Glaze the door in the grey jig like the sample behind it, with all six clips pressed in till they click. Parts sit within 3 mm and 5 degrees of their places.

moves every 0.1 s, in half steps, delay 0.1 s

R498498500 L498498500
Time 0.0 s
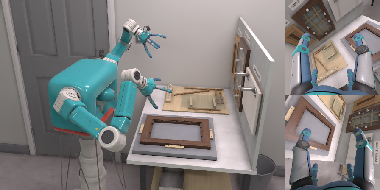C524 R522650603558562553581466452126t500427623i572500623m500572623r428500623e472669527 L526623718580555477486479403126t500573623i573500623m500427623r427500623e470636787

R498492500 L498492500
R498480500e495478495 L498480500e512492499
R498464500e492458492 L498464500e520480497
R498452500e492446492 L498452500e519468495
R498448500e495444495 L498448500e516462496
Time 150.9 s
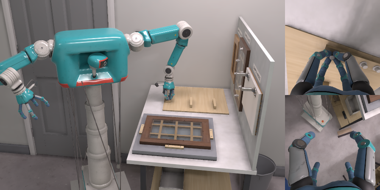C524 R373669592539590518526508404112t500437623i563500623m500562623r437500623e302638631 L548726750499600500416499555011t500512624i512500624m500487625r488500624e568603741

Lt500486494i485500491m500516491r515500491
Lt500483491i479500486m500522486r520500486
Li478500486
Lt500485491r521500487
hold
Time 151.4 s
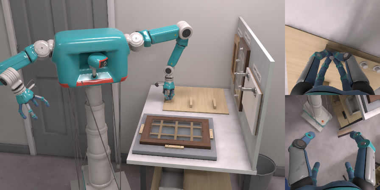C524 R373669591539590518526508404112t500437623i563500623m500562623r437500623e302638631 L549726750499600500416499555009t500510623i512500624m500488624r488500624e568603741

hold
L500472500
L504446499502500500500
L516434490503500497500e458424549
L528432481503500495500e462424523
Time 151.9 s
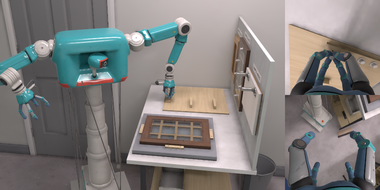C524 R373669591539590518526508404112t500437623i563500623m500562623r437500623e302638631 L549719749500600500416500554009t500509623i512500624m500488624r488500624e562593749

L545432466504502491500e471428499
L558448443503502489500
L556468427502500489500
L551482414499500488500
L541488404497502488500
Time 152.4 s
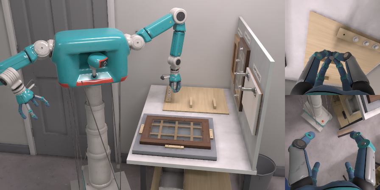C524 R373669591539590518526508404112t500437623i563500623m500562623r437500623e302637631 L562706735508600502416506555009t500509623i512500624m500488624r488500624e559581745

L523492398494502491500
L508496395492500494500
L495498394493500498500
L483500397494500499500
L474500399494500499500t500486492r521500486
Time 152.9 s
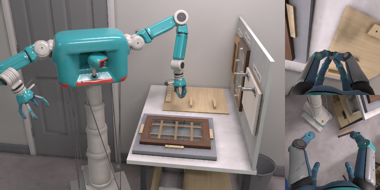C524 R373669591539590518526508404112t500437623i563500623m500562623r437500623e302637631 L565705707514599497417514555009t500509623i512500624m500488624r488500624e564589742

L466498401492500502500
L459498405492500502500
L451500407492500502500
L442500411495502503500
L437498416495502503500
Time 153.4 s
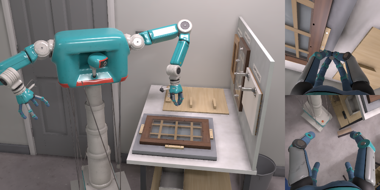C524 R373669591539590518526508404112t500437623i563500623m500562623r437500623e302637631 L554705681512599491417515554009t500509623i512500624m500488624r488500624e570607735

L432498422495500503500
L426498425495500503500
L424498430495500503500
L422500430498500507500
L421502428502500510500
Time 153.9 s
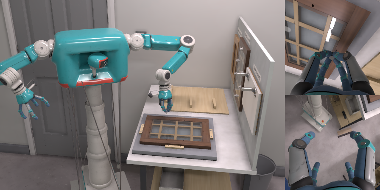C524 R373669591539590518526508404112t500437623i563500623m500562623r437500623e302637631 L534705660508599487417514554009t500509623i512500624m500488624r488500624e571629718

L424506430511500510500
L428512433516500508500
L439520445516500508500
L459530465512500505500
L480530484
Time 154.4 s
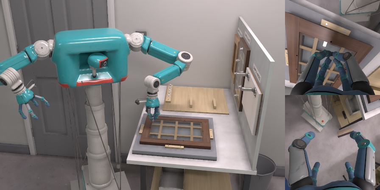C524 R373669591539590518526508404112t500437623i563500623m500562623r437500623e302637631 L516708644500600497416502555009t500509623i512500624m500488624r488500624e564643698

L493520496t500487493i477500485m501522486
L498510500500500500500
L500504502
hold
hold
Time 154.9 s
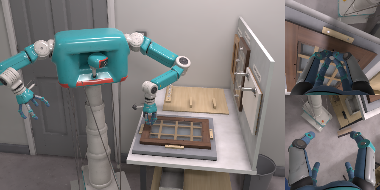C524 R373669591539590518526508404112t500437623i563500623m500562623r437500623e302637631 L513713642499600500416499555009t500510623i512500624m500488624r488500624e561647695

hold
hold
L499500502498500499500
L497502505495500497500
L496506507495500497500
